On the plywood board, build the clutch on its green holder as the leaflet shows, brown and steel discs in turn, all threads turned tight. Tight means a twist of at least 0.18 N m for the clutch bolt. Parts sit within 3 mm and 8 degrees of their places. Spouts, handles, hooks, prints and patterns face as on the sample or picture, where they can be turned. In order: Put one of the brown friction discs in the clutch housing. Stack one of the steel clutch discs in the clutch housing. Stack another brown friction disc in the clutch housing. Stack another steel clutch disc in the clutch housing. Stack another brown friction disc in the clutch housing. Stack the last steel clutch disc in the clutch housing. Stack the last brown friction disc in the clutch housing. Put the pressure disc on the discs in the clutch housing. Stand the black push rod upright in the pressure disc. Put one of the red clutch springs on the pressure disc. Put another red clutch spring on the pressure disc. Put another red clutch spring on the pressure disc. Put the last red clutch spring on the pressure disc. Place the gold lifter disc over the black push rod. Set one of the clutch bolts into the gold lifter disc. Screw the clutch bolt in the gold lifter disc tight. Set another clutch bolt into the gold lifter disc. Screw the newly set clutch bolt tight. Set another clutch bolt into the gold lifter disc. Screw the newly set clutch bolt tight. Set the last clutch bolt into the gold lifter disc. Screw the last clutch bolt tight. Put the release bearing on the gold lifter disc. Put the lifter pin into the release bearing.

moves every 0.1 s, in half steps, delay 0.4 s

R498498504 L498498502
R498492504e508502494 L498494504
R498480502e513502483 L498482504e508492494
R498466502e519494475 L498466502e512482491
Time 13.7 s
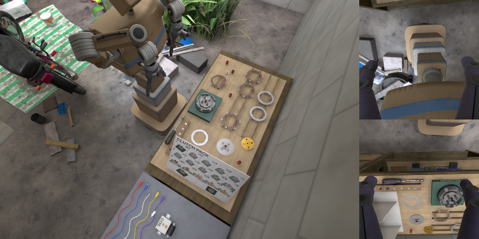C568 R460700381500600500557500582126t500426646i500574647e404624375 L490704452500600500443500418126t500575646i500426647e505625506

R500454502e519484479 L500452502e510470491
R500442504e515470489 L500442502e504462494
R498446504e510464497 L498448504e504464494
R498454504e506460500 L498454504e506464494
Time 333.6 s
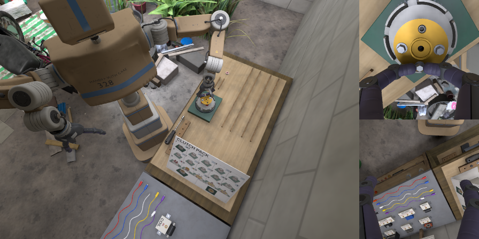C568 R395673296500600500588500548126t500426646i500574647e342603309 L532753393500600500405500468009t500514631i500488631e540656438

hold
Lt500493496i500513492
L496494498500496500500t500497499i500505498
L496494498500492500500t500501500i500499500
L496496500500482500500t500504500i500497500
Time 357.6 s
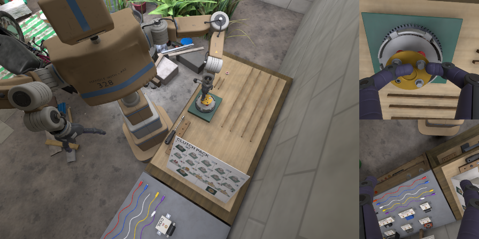C568 R395673296500600500588500548126t500426646i500574647e342603309 L531753392500600500533500594017t500517630i500484631e540658438

hold
hold
hold
L496496500500500500500t500495500i500505500
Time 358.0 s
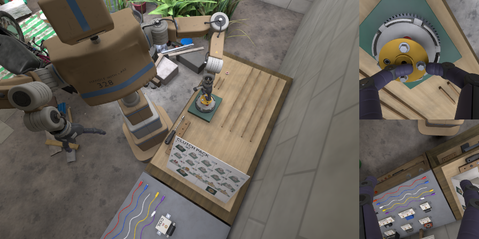C568 R395673296500600500588500548126t500426646i500574647e342603309 L531753392500600500456500590017t500517630i500484631e540659438

hold
Lt500495500i500505500
Lt500496500i500505500
Lt500501500i500505500
Li500505500
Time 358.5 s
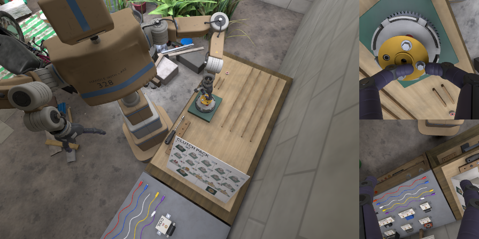C568 R395673296500600500588500548126t500426646i500574647e342603309 L531753392500600500451500587012t500515630i500486631e540659438

Lt500500499i500501499
Lt500495497i500505496
Lt500491495i500510493
Lt500489494i500514491
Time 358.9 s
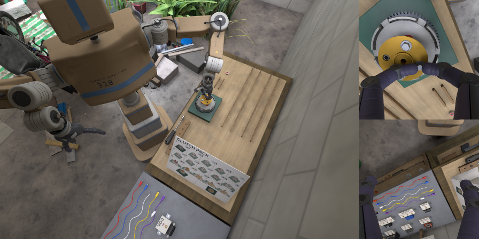C568 R395673296500600500588500548126t500426646i500574647e342603309 L531753392500600500451500587005t500512631i500491631e540659438

L498498500500526500500t500490494e502494496
L498498500500570500500t500490494i500515490
L498498500500604500500
L498498500500616498500
L498498500498618500500
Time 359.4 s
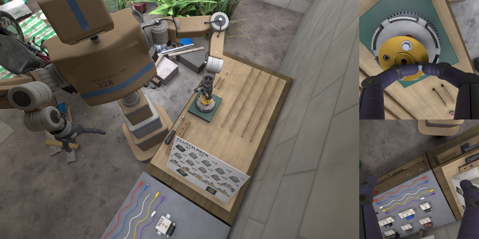C568 R395673296500600500588500548126t500426646i500574647e342603309 L531753392500600500452500588004t500512630i500491631e540659438

L498498500498620500500e502494496
L498498500500616500500
L498498498500618500500
L498498498500620500500
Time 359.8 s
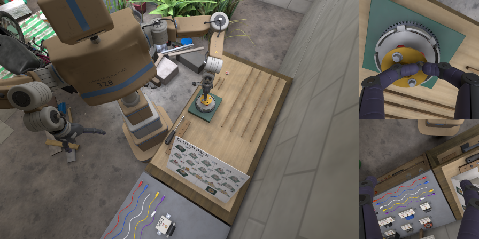C568 R395673296500600500588500548126t500426646i500574647e342603309 L531753392500600501511499599004t500512630i500492631e540658438

L498496498498618500500
L498496498498620500500
L498498498498620500500e502496496
L498496496500618498500
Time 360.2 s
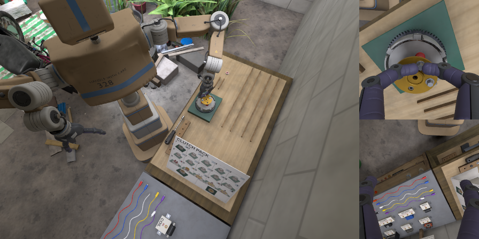C568 R395673296500600500588500548126t500426646i500574647e342603309 L531753393500600500587500548004t500512630i500492631e540658438

L498496496500620498500
L498496496498620500500
L496496496498618500500e502494498
L496496496498618500500
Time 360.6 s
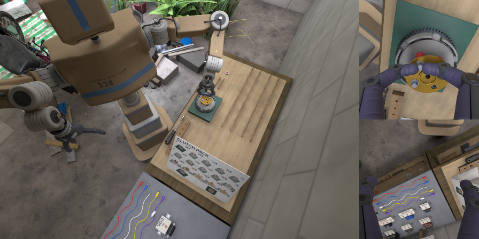C568 R395673296500600500588500548126t500426646i500574647e342603309 L531753393499600500597501477004t500512630i500491631e540657439

L496496496500620500500
L496496496500594500500
L494496498500548500500
L494496498
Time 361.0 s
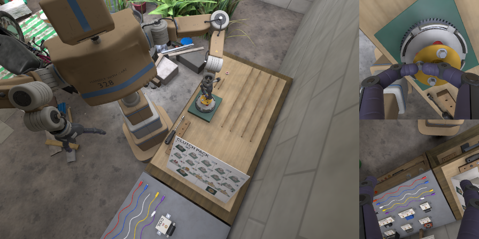C568 R395673296500600500588500548126t500426646i500574647e342603309 L532753393500600500537500407004t500512630i500491631e540657439

L494496498498502500500
hold
hold
L494496498500522500500t500488492i500519487
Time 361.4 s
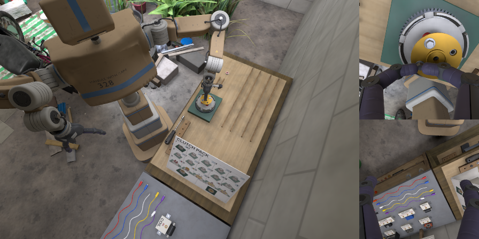C568 R395673296500600500588500548126t500426646i500574647e342603309 L532753393500600501485501401004t500512630i500491631e540657438

L494496498500548500500t500482487i500526479
L494496498500566500500t500481485i500528476
L494496498500578500500t500480485i500529476e504494494
L494498498500584500500i500530475
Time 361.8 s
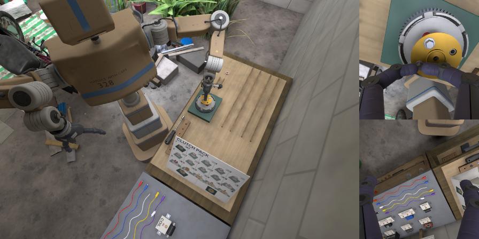C568 R395673296500600500588500548126t500426646i500574647e342603309 L532753393500600500483500401004t500512630i500491631e540657438

L494498500500584500500
L496498500500576500500
L496498500500568500500
L496498500500566500500
